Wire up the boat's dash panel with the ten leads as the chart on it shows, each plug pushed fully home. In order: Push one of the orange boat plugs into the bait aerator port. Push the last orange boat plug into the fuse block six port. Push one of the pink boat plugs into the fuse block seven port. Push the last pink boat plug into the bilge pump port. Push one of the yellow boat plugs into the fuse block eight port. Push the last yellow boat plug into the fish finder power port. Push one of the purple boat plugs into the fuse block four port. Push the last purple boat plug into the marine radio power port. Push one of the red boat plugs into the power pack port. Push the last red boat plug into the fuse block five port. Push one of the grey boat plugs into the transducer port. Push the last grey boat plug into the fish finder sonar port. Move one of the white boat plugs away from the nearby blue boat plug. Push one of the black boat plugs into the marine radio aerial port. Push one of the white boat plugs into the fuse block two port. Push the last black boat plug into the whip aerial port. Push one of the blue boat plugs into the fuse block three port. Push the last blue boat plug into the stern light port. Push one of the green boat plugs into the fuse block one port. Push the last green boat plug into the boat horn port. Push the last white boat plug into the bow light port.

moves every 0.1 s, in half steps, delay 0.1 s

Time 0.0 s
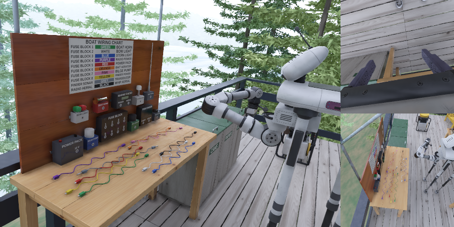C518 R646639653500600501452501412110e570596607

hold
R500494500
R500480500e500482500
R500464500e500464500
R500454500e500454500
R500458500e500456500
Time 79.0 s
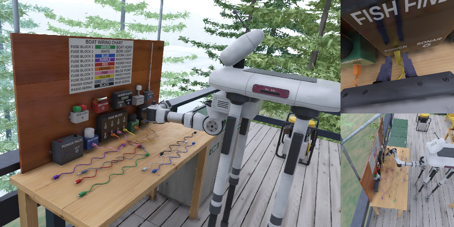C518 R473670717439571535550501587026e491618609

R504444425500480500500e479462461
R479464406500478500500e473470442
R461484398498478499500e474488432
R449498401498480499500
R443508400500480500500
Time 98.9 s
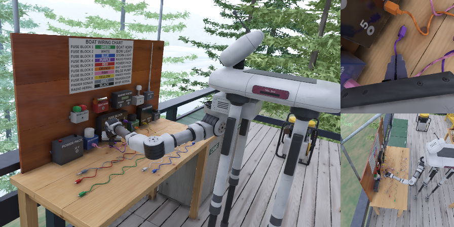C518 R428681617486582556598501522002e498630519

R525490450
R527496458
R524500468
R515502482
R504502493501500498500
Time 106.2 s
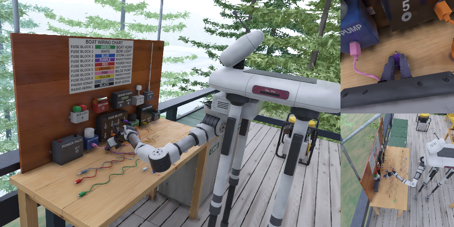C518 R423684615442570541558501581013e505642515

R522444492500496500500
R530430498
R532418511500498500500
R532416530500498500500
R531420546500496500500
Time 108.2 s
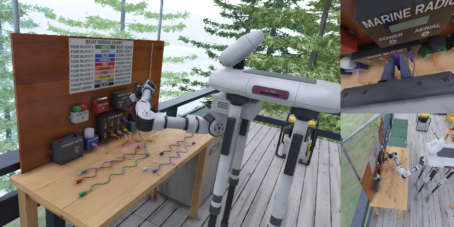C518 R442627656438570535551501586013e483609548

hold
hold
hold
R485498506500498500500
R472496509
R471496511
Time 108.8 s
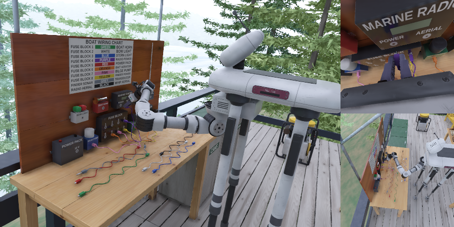C518 R440626657438570535550501587013e483609549

R480498510
R489500509
R490500505
R492500506
R490500505
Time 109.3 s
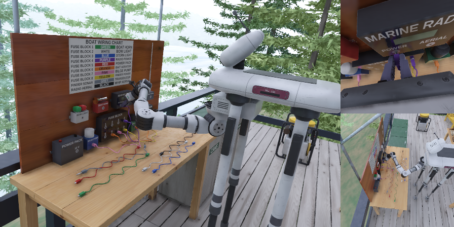C518 R436626659438571535550501587013e482608552

hold
R492502504
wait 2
R487502508
R479502512
R477504513
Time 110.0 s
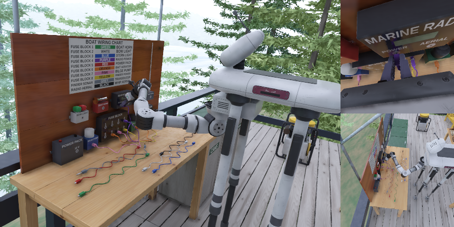C518 R435626659439571534550501587013e482608553

R473504516
R477504513
hold
hold
R484504509
R490502505
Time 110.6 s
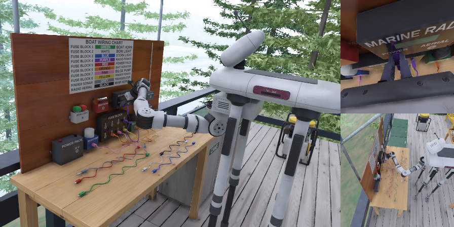C518 R434626659439572534550501587013e482608554

R497500503
R502500501
R503500499
hold
hold
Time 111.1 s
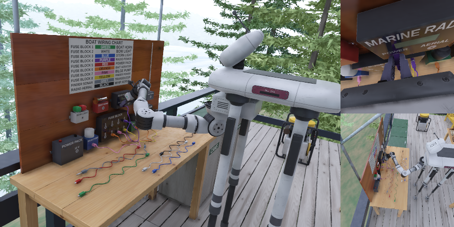C518 R434626660438570535550501587013e482608553

R503500499500500500513
hold
hold
hold
hold
hold
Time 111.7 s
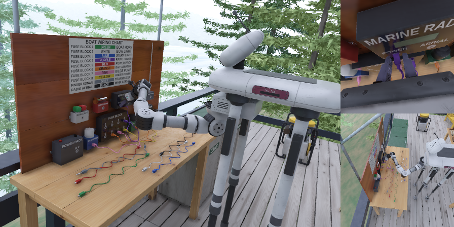C518 R435626659438570535550501587026e482608553

R505490497
R515472492
R526452479500494500500
R535438465500482500500
R532446441500474500500
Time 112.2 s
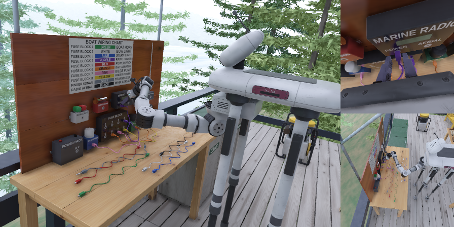C518 R438619656437570533547501588026e483606552

R521472414498472499500
R500506394498470499500
R484532391500470500500
R475550392500470500500
R473556394500470500500
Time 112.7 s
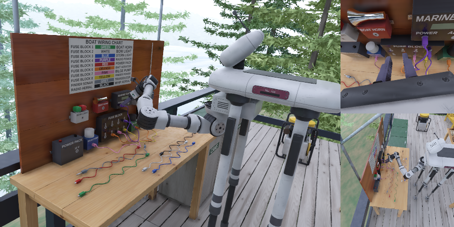C518 R440618633430570516523501597026e486602539

R472558396500470500500
R471556397500470500500
R471556397500470500500
R472556396500472500500
R474556396500472500500
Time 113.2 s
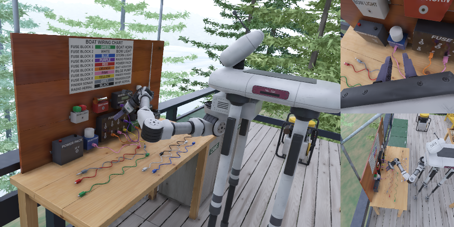C518 R433633606428570498497500600026e493610523

R474556396501470498500
R474556396499470497500
R474556396498470499500
R476554397499470502500
R476554397500470500500
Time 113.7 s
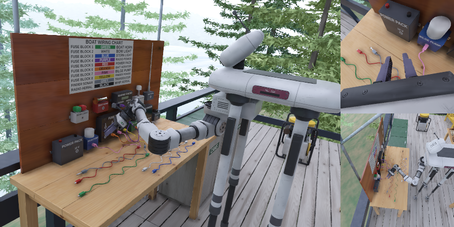C518 R426649576432570477468500595026e504620509

R476554397500470500500
R476556397500472500500
R476556397500472500500
R476554397500472500500
R478552404500470500500
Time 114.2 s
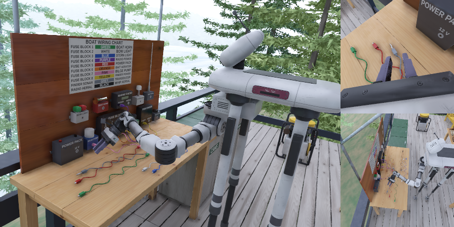C518 R420662552439570462447500585026e510626503

R479548411500470500500
R484540427500472500500e502510501
R489528444499472502500e492490504
R494516466499478502500e488476504
R498506487
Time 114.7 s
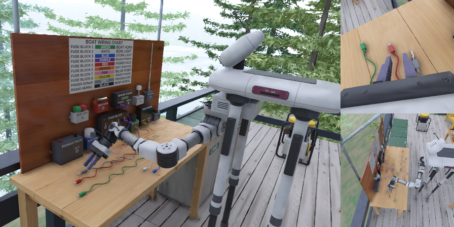C518 R416672532451570448427500569026e512629502

hold
hold
R492506485500492500496
R485512470500484500500
R481518464501482498500
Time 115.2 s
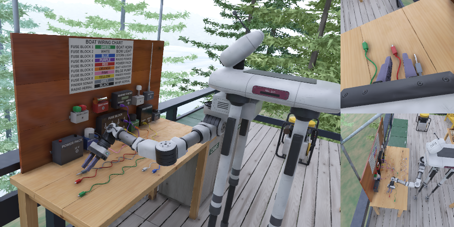C518 R415674529454570445423499564026e511627503

R482520466501482498500e485494514
R486524468500480500500e480484516
R486528472500482500500e482492517
R489536482500488500500e492508512
R495540490
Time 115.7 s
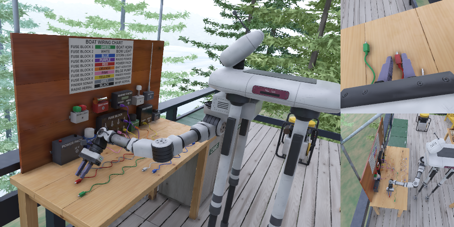C518 R411680521464570439414500551022e507626507

R499526496
R499508497
hold
hold
R500500500500500500478
hold
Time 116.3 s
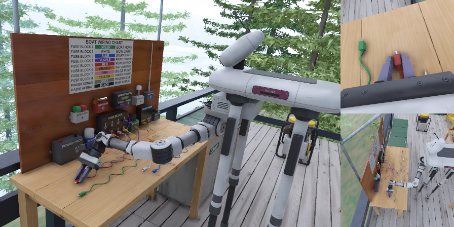C518 R410684520465570438413500550022e506629508

hold
hold
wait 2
R494486492500506500500
R486472480500510500500
R477462469500512500500
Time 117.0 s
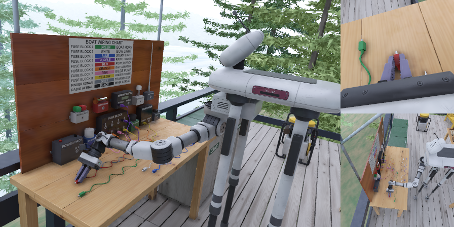C518 R410684519464570439414500551013e506628508

R469464462500512500500
R462468456500512500500
R459472452499512502500
R458478454499512502500
R463484460500512500500
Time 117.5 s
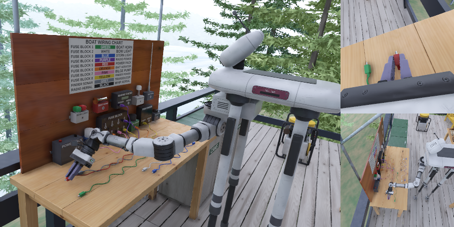C518 R402675509458570443420500560013e508623505

R477490475500508500500
R491496490
hold
hold
hold
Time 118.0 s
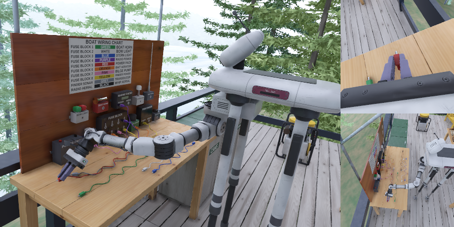C518 R397673503454570445423500564013e508621505

hold
hold
R502494518500512500500
R505490535500524500500
R509484549500532500500
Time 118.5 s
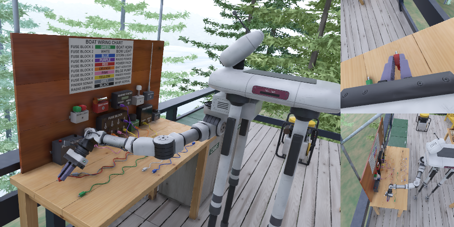C518 R397672505453570446425500566013e508621504

R509484556500536500500
R509482560500538500500
R509482560500538500500
R509484560501536498500
R509486562501536498500
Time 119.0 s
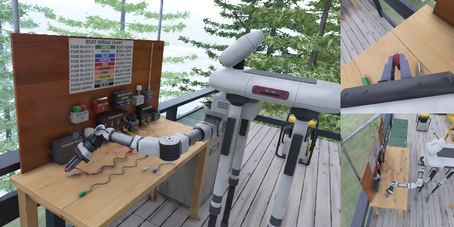C518 R399668519438570463450501586013e514619499

R509488562500536500500
R511490563502538501500e512488489
R512494563502538501500
R512498563501538498500
R512502565501538498500
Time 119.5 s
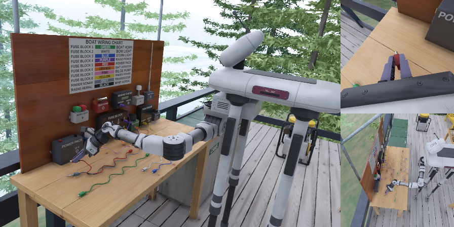C518 R402665536430570486481501598013e518617496

R512504563500536500500
R512506563500536500500
R512508563500536500500
R510512565500538500500
R508514564502538501500e492494506
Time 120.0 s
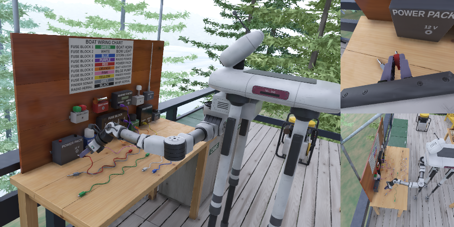C518 R405666552430571508513501599013e519617495

R500516561503538499500e486494510
R495518559501536498500e477500518
R482520553500532500500e471508524
R474520546500528500500e464508530
R470520532500516500500
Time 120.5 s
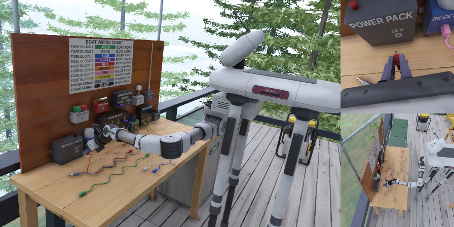C518 R404671568437571531545501590013e514617499

R474516521
R484508509
R495502503500500500500
hold
hold
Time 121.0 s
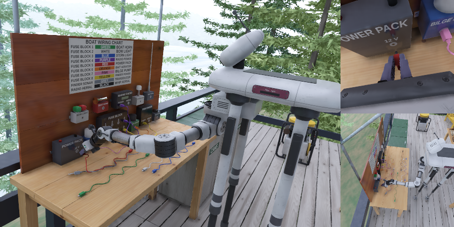C518 R399674573439571535551501586013e509619503

hold
hold
R486498504
R476498509
R475498511500498500500
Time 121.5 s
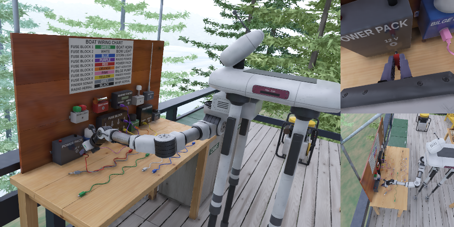C518 R398674573439571535551501586013e508619504

R482500509
R485500508
R487500508
R487502508
R485502508
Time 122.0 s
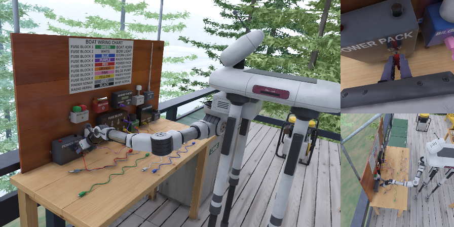C518 R393674575439571535550501587013e505619508

R482502511501500503500
R479504512
R478504514
R478504514
R477504513
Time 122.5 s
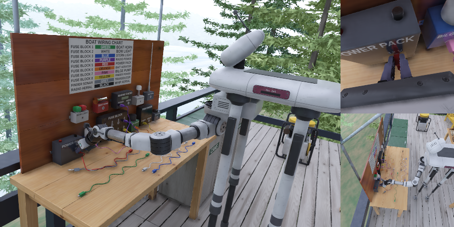C518 R392674576440572535550501586013e503619509

hold
hold
R484504509
R490502505
R495500503
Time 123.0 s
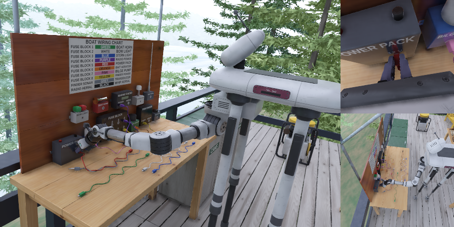C518 R392674576440572534550501586013e503619510

R501500498
R503500499
hold
hold
R503498499500500500513
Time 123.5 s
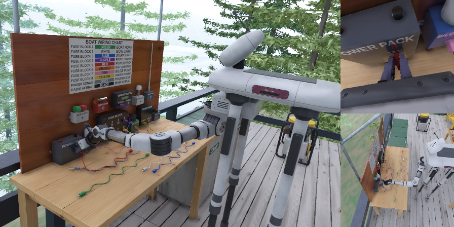C518 R392674576439571535550501586013e504619509

hold
R503498499
hold
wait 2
R501498498
R510484495
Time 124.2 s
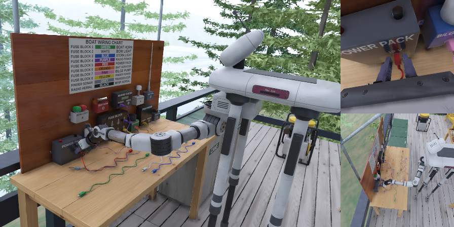C518 R392674575439571535550501586026e504619508

R521466488500502500500
R534448486500512500500
R544444489500524500500
R556450498500534500500
R566462510500538500500
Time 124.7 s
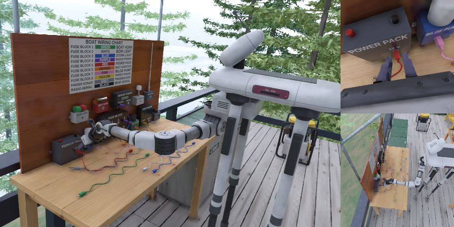C518 R399664573441571540557501582026e509615503

R572480524501540498500
R573498533501540498500
R573514541501540498500
R569520545500540500500
R567524546500540500500
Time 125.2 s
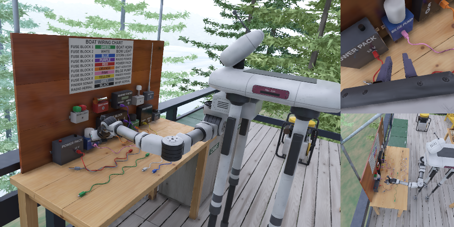C518 R417660579459571557581501558026e517619497

R568526544500540500500
R568526544501540498500
R568526544501540498500
R566526541500538500500
R566526541500538500500
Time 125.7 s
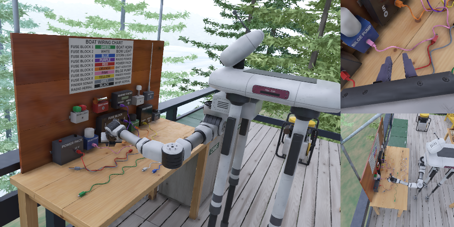C518 R434667591481571568597501526026e517627498

R568526542500540500500
R566524541501540498500
R556520534499534497500
R542516525498528499500
R523510514500516500500
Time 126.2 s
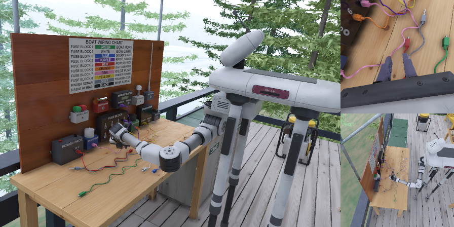C518 R451673601505571570600500492026e515633501

R509504505
hold
R501498498500500500500
R499500502500502500496
R506506515500508500500
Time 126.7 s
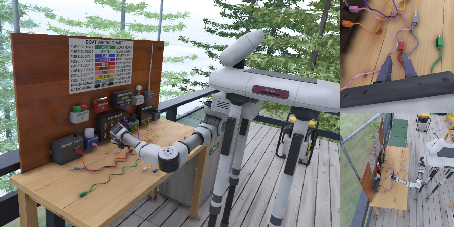C518 R454674603510571569599501485026e514634502

R513512532500516500500
R518516540500520500500
R518516540500520500500
R516522535500520500500
R515528530500518500500
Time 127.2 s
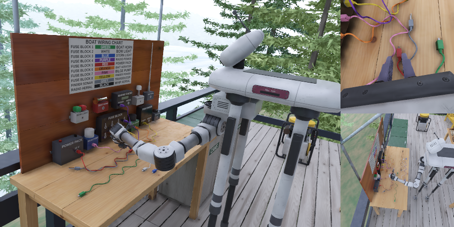C518 R457677611520571567596501471022e508636509

R510536520500512500500
R506538513
R503526505
hold
hold
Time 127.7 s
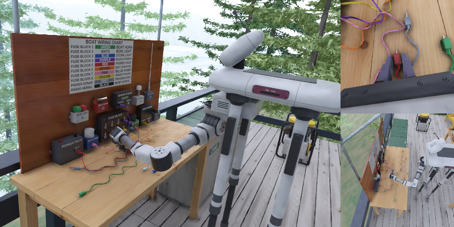C518 R459685615525571565593500464022e507639512

R498500499500500500478
hold
hold
hold
hold
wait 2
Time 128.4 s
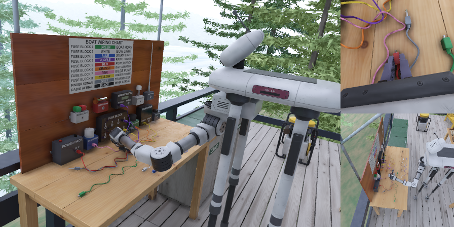C518 R459685615525571565593500464013e507639512

hold
hold
R499484502500488500500
R497466501500476500500
R492452499500468500500
R487450496500464500500
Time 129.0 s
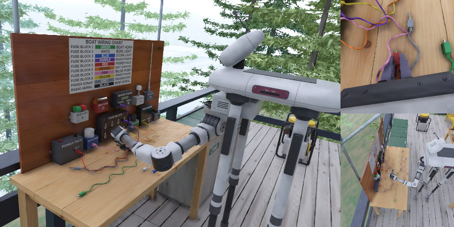C518 R459682616520571567596500471013e508638510

R477454488500462500500
R467462478500462500500
R459472471502462501500
R453482469502464501500
R450490466500464500500
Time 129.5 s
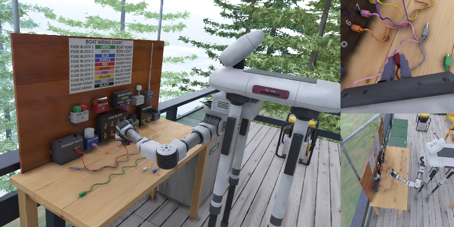C518 R452671612496571570600501504013e513630502

R448494466500462500500
R449496470499462502500
R448496478499462502500
R453496501500462500500
R464498526500462500500
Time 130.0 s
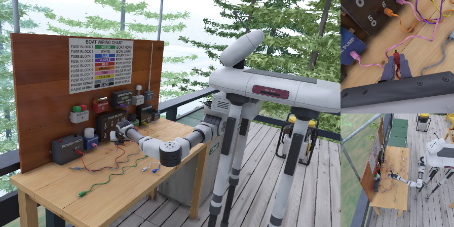C518 R439669604473571565593501537013e515625499

R481498542498462499500
R492498548500462500500
R496500549500462500500
R494502549500462500500
R488504549500462500500
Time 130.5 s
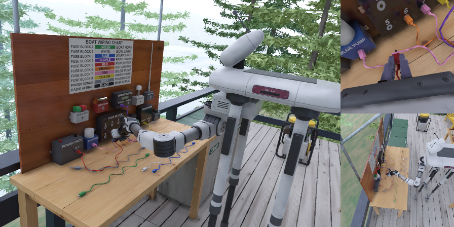C518 R434669614454571553576501565013e507619505

R480508546501462503500
R472512539501466503500
R466516531500472500500
R465516522500482500500
R471514518
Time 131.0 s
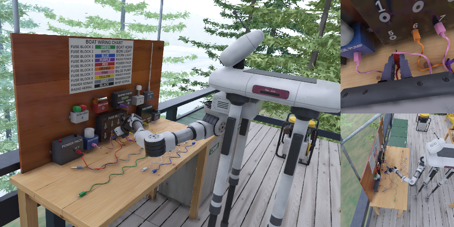C518 R427671625439571536551501586013e496627521

R484508509
hold
R500500500
hold
hold
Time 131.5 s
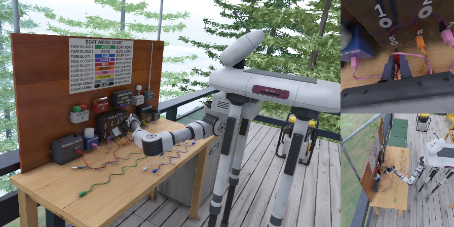C518 R424673627438570535550501587013e495628523

hold
hold
hold
R512502496495500490500
R523502489488500479500
R529502484482500471500
